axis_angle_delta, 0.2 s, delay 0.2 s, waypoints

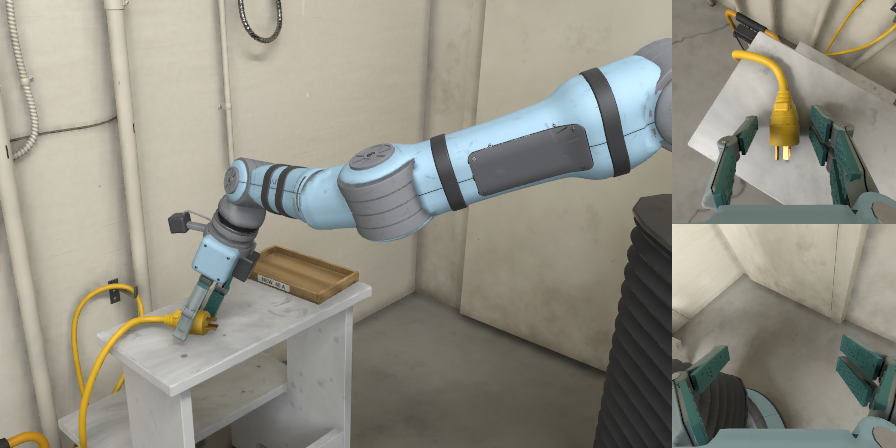R 237 -343 494, 77 17 -62, -1 -96 -29, 120. L 281 732 528, 11 41 -90, 97 -25 0, 64. Camera -605 558 1017, 93 -3 -36, -3 -100 1

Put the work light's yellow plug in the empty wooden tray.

right position: 0.0 0.0 -0.1
left position: 0.0 0.1 -0.3; rotation: 0.78 0.25 0.57 0.9
